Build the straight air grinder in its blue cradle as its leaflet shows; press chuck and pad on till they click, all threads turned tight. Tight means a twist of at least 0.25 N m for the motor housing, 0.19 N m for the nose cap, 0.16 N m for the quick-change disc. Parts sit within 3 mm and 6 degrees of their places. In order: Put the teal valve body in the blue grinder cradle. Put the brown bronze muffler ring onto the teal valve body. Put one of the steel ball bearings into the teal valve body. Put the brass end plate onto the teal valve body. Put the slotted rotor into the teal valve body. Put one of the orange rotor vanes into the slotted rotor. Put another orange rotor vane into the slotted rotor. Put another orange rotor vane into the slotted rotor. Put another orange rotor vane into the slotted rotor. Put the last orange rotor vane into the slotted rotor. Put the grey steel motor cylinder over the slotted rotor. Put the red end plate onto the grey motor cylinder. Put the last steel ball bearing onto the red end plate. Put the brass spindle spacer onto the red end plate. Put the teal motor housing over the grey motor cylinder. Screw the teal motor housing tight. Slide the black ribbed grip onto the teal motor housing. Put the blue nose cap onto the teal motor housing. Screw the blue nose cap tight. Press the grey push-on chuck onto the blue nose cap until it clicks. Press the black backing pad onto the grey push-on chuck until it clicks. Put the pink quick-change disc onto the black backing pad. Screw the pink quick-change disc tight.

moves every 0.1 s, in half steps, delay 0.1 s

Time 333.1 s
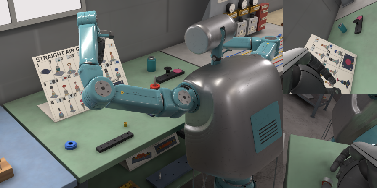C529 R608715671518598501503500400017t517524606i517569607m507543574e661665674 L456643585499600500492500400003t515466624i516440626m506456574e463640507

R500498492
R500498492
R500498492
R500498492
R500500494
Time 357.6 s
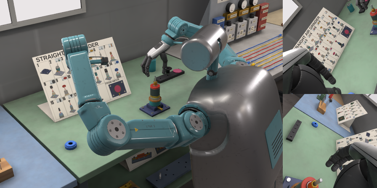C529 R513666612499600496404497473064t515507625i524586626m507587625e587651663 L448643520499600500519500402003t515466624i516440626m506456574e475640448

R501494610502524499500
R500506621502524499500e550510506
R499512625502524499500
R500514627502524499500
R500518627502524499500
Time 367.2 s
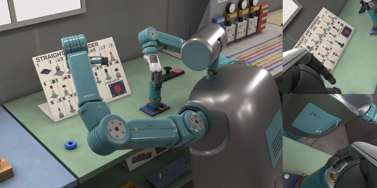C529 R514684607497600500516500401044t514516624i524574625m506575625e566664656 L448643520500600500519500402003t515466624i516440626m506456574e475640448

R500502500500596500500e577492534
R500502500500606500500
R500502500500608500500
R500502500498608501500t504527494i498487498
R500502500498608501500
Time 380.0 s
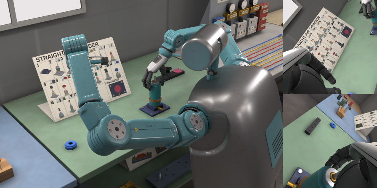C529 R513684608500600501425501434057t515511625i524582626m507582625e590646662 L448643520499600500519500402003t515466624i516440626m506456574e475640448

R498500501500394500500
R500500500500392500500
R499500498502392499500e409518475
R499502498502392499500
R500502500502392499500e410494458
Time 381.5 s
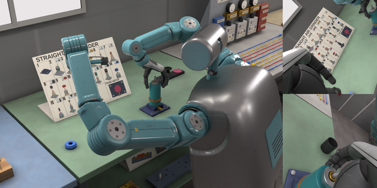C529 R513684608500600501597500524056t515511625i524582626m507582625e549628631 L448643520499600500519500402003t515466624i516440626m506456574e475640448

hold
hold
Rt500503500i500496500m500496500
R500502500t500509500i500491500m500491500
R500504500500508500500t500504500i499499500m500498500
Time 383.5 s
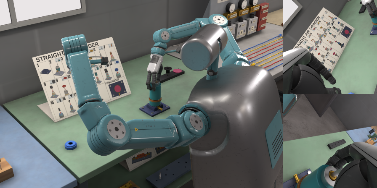C529 R513685608500600501438501421045t514517624i524577625m506576625e591630657 L448643520500600500519500402003t515466624i516440626m506456574e475640448

R503500497499590502500t504527494i499487498m500488497
R503500495499576502500t504528493i499486497m500487496
R501500498498568501500e514432450
R501502498499568498500e502456464
R501502498500570500500
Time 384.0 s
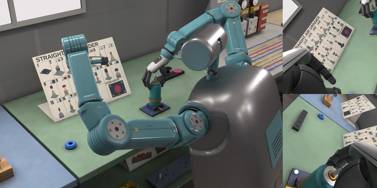C529 R513685608500600500402500481044t515517624i524576625m506576625e598613646 L448643520499600500519500402003t515466624i516440626m506456574e475640448

R501500498501572502500e479486485
R501502498500582500500e455494490
R499502498500596500500e428502490
R498502499500604500500e406508484
R497502497500608500500e391520482
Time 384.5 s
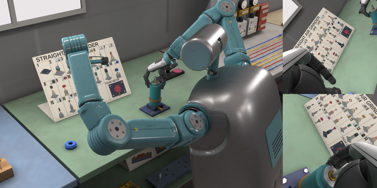C529 R513685608499600499417500556044t515517624i524576625m506576625e585612643 L448643520499600500519500402003t515466624i516440626m506456574e475640448

R499500496502608499500e386526475
R499500498502606499500
R499500498502606499500
R499500498500608500500e438484431
R499500498500608500500
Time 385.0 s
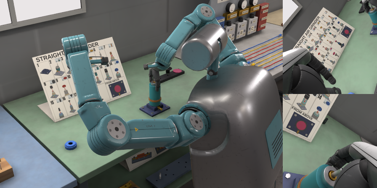C529 R513685608499600500499500600044t515517624i524576625m506575625e562614631 L448643520499600500519500402003t515466624i516440626m506456574e475640448

R498500499500606500500
R498500501502604499500
R500500500501600498500e471492452
R500500500500574500500e489472443
R498500501501536502500
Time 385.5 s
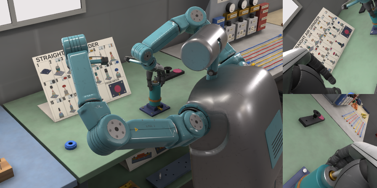C529 R513685607500600500575500566044t515517624i524576625m506575625e554612619 L448643520499600500519500402003t515466624i516440626m506456574e475640448

hold
hold
hold
R500498500t503520496i498490499m500491498
Rt501506500i499497500m500497500
R500498500499494498500t500499500i500501500m500501500
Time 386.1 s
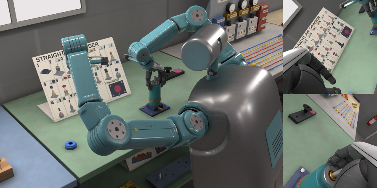C529 R513685607500600500578500563045t515517624i524577625m506576625e554611618 L448643520499600500519500402003t515466624i516440626m506456574e475640448

R500498500499482498500t500499500
R498498501500448500500t500499500i501502500m500502500
R500498500500412500500t500498500i500502500m500502500
R502500499500392500500t500495500i500505500m500505500e536498544
R500500500500388500500t500496500i500504500m500505500e535520571
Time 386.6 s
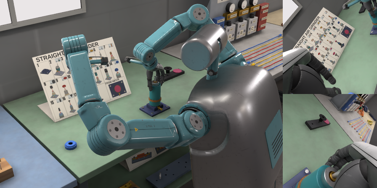C529 R513684607500600500542500591051t515514625i524580625m506579625e559610622 L448643520499600500519500402003t515466624i516440626m506456574e475640448

R498500501500390500500t500498500i500502500m501503500
R500500500500390500500
R501500498500390500500e562536582
R502500499498390501500
R501502502498390499500
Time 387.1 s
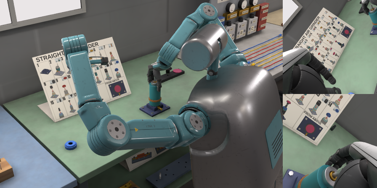C529 R513684607500600500445500584057t515511625i524583625m507583625e573619644 L448643520499600500519500402003t515466624i516440626m506456574e475640448

R500500500500390500500t500501500
R500500500500390500500
R501500502500390500500
R499500502498394501500e557560538
R498500501498400501500
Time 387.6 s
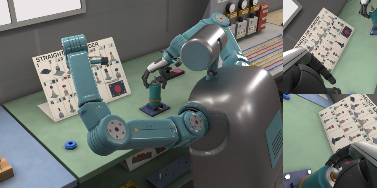C529 R513684607501600501400501500056t515511625i524583625m507583625e592636659 L448643520499600500519500402003t515466624i516440626m506456574e475640448

R498500501498406499500e511538516
R498500501498408499500
R498500501500404500500
R498500501500396500500e444534500
R498500501500392500500
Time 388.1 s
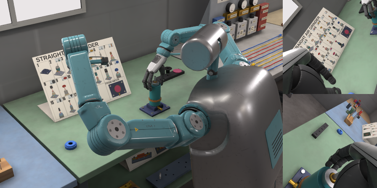C529 R513684607501600501436501423056t515512625i524583625m507583625e587646662 L448643520499600500519500402003t515466624i516440626m506456574e475640448

R498500501500388500500
R500502500500388500500e409516473
R500502500500388500500
R500500500502388499500
R500502500504388499500e410500447
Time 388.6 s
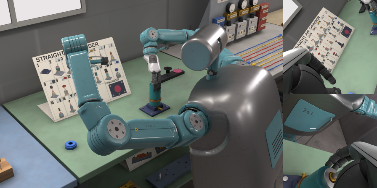C529 R513684608500600499530499405056t515512625i524583625m507583625e564651654 L448643520499600500519500402003t515466624i516440626m506456574e475640448

R499500498504404499500
R500500500502446499500
R500500500
hold
hold
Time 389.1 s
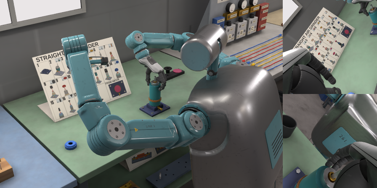C529 R513684607500600499575499434056t515512625i524583625m507583625e555651648 L448643521499600500519500402003t515466624i516440626m506456574e475640448

R500502500502500499500t500502500i500498500m500498500
Rt500507500i500493500m500493500
R500502500502508499500t500502500i500496500m500496500
R500502500500520500500t500509499i499497500m500497500
R501500502501552502500t501520496i499493499m499494498e537498527
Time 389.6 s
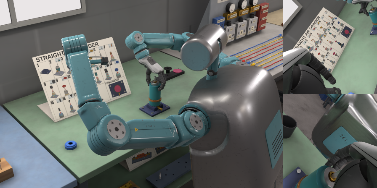C529 R513685607501600500572500431049t515514625i524578625m507578625e555651649 L448643520499600500519500402003t515466624i516440626m506456574e475640448

R501500502501584502500t503533491i498486497m499487496
R501500502501600502500t504532491i498484497m499486496e582492547
R500500500499604502500t505534490i498480496m500483495
R500498500499604502500
R500500500499604502500i499481496e592484529
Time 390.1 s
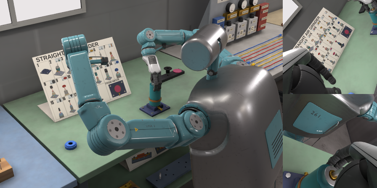C529 R513685608500600501503501400044t514518624i524577625m506576624e575650659 L448643520500600500519500402003t515466624i516440626m506456574e475640448

R500500500499604502500t505533491i498483497m500485496
R502500499499604502500t505531492i498484497m499487497
R502500499499602502500t505529493i498486498m499488497e564464504
R500500500499600502500t504526494i499487498m500489497
R502500499499598502500t504524495
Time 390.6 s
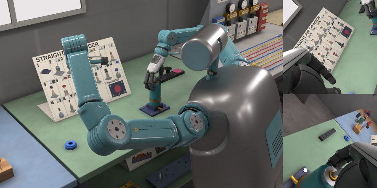C529 R513685608500600502422501437044t514518624i524577625m506576625e592641661 L448643521500600500519500402003t515466624i516440626m506456574e475640448

R502500499499598502500t504523495i499488498m500490498e507448481
R501500498499600502500
R499500498501604502500t504524495
R500502500501604502500t504526494i498487498m500489497e436434452
R500502500501604502500
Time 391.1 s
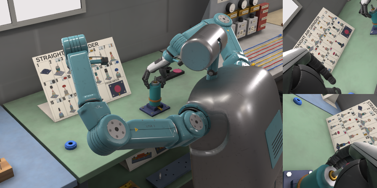C529 R513685608500600502403499523044t514518624i524577625m506576625e586627654 L448643521499600500519500402003t515466624i516440626m506456574e475640448

R500500500502604501500t505527494i498486498m500488497
R500500500502602501500t505527493i498485497e417446424
R500500500502580501500
R500500500502552499500
R500500500502536499500
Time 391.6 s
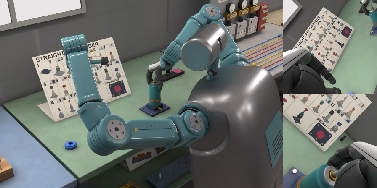C529 R513685608500600502449498586044t514518624i524577625m507576625e570616639 L448643520499600500519500402003t515466624i516440626m506456574e475640448

R500500500502530499500
R500500500501530502500
R501500502501530502500
R501500502500530500500
R500500500502530499500
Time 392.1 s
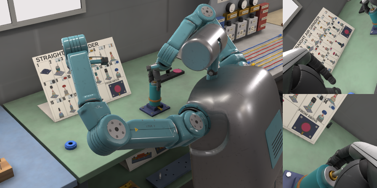C529 R513685608500600502474498597044t513518624i524577625m507576625e565615635 L448643520499600500519500402003t515466624i516440626m506456574e475640448

R500500500502530499500
R501500502500530500500t507526494i498487498
R501500502500524500500
R501500502500516500500t509525495
R501500502500512500500
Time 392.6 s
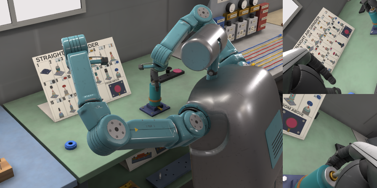C529 R513685608501600502497498600044t510518624i524576625m507577625e561615631 L448643520499600500519500402003t515466624i516440626m506456574e475640448

R502500501500512500500t511524495i498489498m498489497
R500500500500498500500t512524495
hold
Rt512524495m500491497
hold
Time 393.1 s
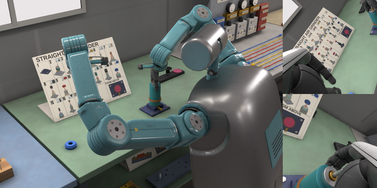C529 R513685608501600502497498600044t512517624i525576625m506575625e561615632 L448643520499600500519500402003t515466624i516440626m506456574e475640448

hold
Rt507516498i498492499m500494499
R498498501t502504500i499498500m500499500
Rt500499500i500501500m500501500
Rt500499500i500502500m500501500
Rt501499500i500502500m500502500
Rt501498500i500503500m500502500
Rt502494500i500506500m500507500
R500496500t504488500i499511500m500512500
R500474500i499510500m500511500
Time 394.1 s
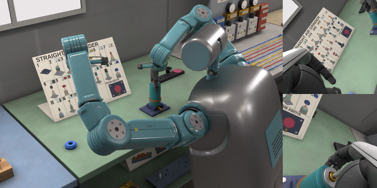C529 R513684608501600502498498600056t512511624i525582626m506582625e561615631 L448643520499600500519500402003t515466624i516440626m506456574e475640448

R500450500
R500432500t501498500
R502426499500496500500
R506438500500474500500
R513460502500450500500e552492528
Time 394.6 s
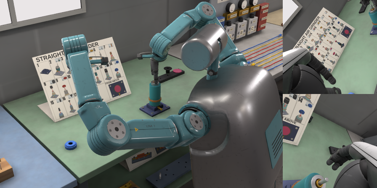C529 R513670608500600502495498600073t515502624i524590626m506591625e568610631 L448643520499600500519500402003t515466624i516440626m506456574e475640448

R527480507500422500500e575508555
R541492511500404500500
R551502512500396500500e599572602
R558510512499394498500e603598601
R561516516499394498500e618608584
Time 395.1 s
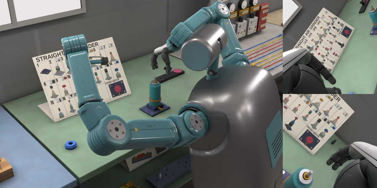C529 R523666610499600501426498568073t515502624i524591626m506591625e591623652 L448643520499600500519500402003t515466624i516440626m506456574e475640448

R563520515499394498500e626608561
R563524515498396499500e621608537
R560524514498398499500e608598518
R558526514499398498500e590578503
R559528516499398498500
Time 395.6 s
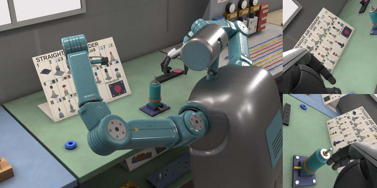C529 R539672614499600501402499480073t515502624i524591626m506591625e620648661 L448643520500600500519500402003t515466624i516440626m506456574e475640448

R561530516498396499500
R561532516497394497500
R560534514499394496500
R558534512499392498500
R553534511499392498500
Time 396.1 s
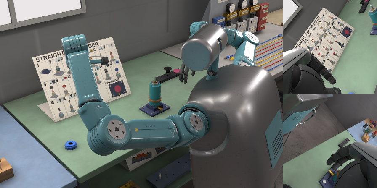C529 R555680618499600501458500409073t515502624i524591626m506591625e626657661 L448643520499600500519500402003t515466624i516440626m506456574e475640448

R549536511501394496500e456494513
R536532508501406496500
R523524506501426496500
R511516503501454496500
hold
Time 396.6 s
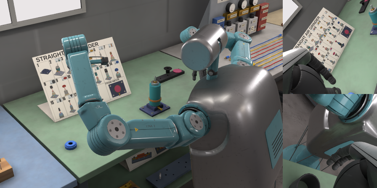C529 R564688620499600500536500407073t515502624i524591626m506591625e616657663 L448643520499600500519500402003t515466624i516440626m506456574e475640448

hold
R500500500500500500500
hold
R500508500
R501530502
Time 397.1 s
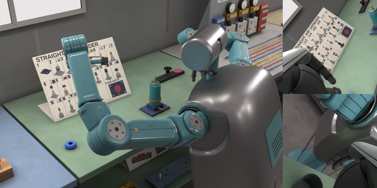C529 R565689620500600500540500408073t515502624i524591626m506591625e616657663 L448643520499600500519500402003t515466624i516440626m506456574e475640448

R499548504500498500500
R499548504
R501540502
R500542500
R500538500
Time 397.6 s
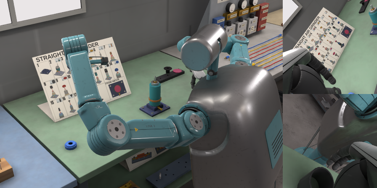C529 R565701621500600500541500409073t515502624i524591626m506591625e617661663 L448643520499600500519500402003t515466624i516440626m506456574e475640448

R500522500
hold
hold
Rt500502500m500498500
Rt500508500i500494500m500493500
Rt500512500i500489500m500488500
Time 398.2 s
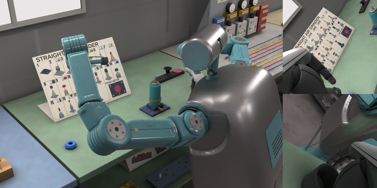C529 R565704621500600500541500409069t515505624i524589626m506588625e617661663 L448643520499600500519500402003t515466624i516440626m506456574e475640448

Rt500512500i500489500m500489500
Rt500504500i500496500m501495500
Rt500501500m500499500
Rt500512499i499495499m500494498
Rt501522497i499490499m500490498
Rt502527495i499488498m500487497
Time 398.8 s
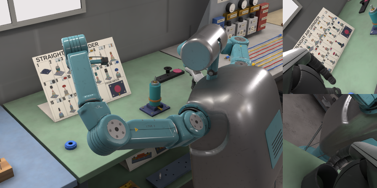C529 R565704621500600500541500409053t515512624i524580625m506580625e617661663 L448643520499600500519500402003t515466624i516440626m506456574e475640448

R498484499500502500500
R493464498t502527495i499486498m500485497
R473438493500506500500
R449416488500510500500t501526495e443460506
R428404483500510500500t501524496i498488499m499487497
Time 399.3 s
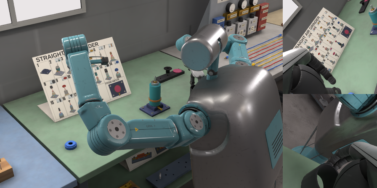C529 R559692620500600500537500407052t515513624i524580625m507580625e611657664 L448643521499600500519500402003t515466624i516440626m506456574e475640448

R419402480500510500500t501523496m499488497
R412406478500512500500t501522497i499489499
R407410475500512500500t501521497
R403414474498512501500i499490499m500489498e405446474
R401418475498512501500t501521497e411444466
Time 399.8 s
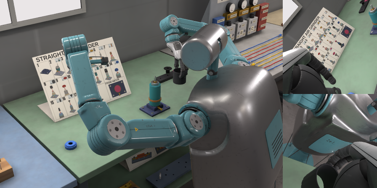C529 R536667614500600500528500404052t515512625i524580626m506580625e586644661 L448643520499600500519500402003t515466624i516440626m506456574e475640448

R399428475501514502500e410452458
R397444476501514502500e415458452
R417476481501512502500
R446508487501510502500
R474518495
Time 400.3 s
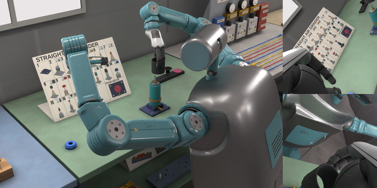C529 R514657608500600500517500402052t515512625i524580626m506580626e568635651 L448643520499600500519500402003t515466624i516440626m506456574e475640448

hold
R498502501500502500500
hold
hold
hold
hold
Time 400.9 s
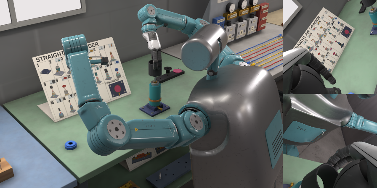C529 R513658608500600500516500401052t515512625i524580626m506580626e567636651 L448643520499600500519500402003t515466624i516440626m506456574e475640448

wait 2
R501518498501500502500
R501538498501500504500
R502548499
R502548501
R500548500e507520510
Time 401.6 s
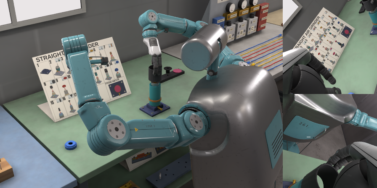C529 R513667608499600500516501401052t515512625i524580626m506580626e569641654 L448643520499600500519500402003t515466624i516440626m506456574e475640448

R500550500e505520509
R500550500e505522509
R500550500e505522509
R500548500e502522508
R500548500e504520507
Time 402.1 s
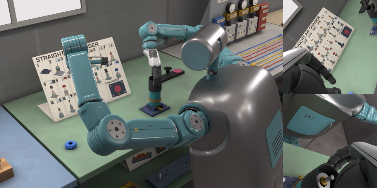C529 R513680608499600500516501401052t515512625i524580626m506580626e570646656 L448643520500600500519500402003t515466624i516440626m506456574e475640448

R500548500
R500542500
R500526500
hold
hold
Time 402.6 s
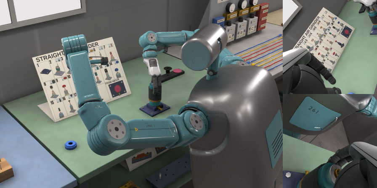C529 R513688608499600500516501401053t515512624i524580626m506580626e571650657 L448643520499600500519500402003t515466624i516440626m506456574e475640448

Rt500515498i500493499m500492498
Rt500505500i500498500m500497500
Rt500499500i500501500m500501500
Rt500499500i500501500m500501500
Rt500499500i500502500m500502500
Rt500498500i500502500m500502500
Rt500495500i500505500m500506500
R500496500t500496500m500505500
R500474500t500498500
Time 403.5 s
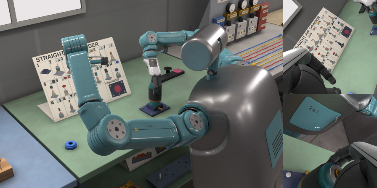C529 R513688608499600500516501401065t515507625i524585626m506586626e571650657 L448643520499600500519500402003t515466624i516440626m506456574e475640448

R500450500
R500434500
R499426498e494462487
R497428497500504500500e494458485
R488438493500512500500
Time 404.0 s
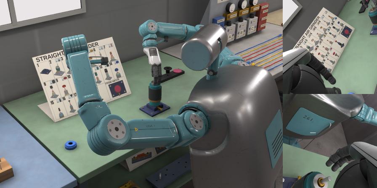C529 R513672607498600500515501401066t515506625i524586626m506587626e570642655 L448643520499600500519500402003t515466624i516440626m506456574e475640448

R459466481500528500500
R427492465499542498500
R402516452499548498500e450484465
R391530447500550500500m501500500
R388538445501548502500
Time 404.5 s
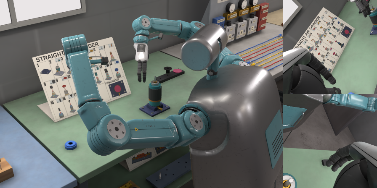C529 R494670598500600501480501402066t515506625i524586626m506587626e559638647 L448643520499600500519500402003t515466624i516440626m506456574e475640448

R388544445501546502500
R389548447501546502500e440504445
R391552447499546502500e440504438
R391552447499546502500e440510430
R393556448501546502500e437516420
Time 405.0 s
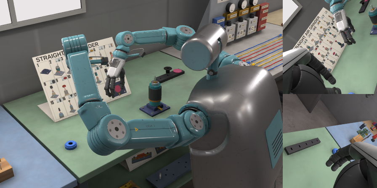C529 R466682584501600500442501418066t515506625i524586626m507587626e543639631 L448643520499600500519500402003t515466624i516440626m506456574e475640448

R393560448501546504500e438534416
R398560451501546504500e441554413
R417556460499544502500e453558424
R442548471499540502500e472544446
R466530485501526504500e485524471
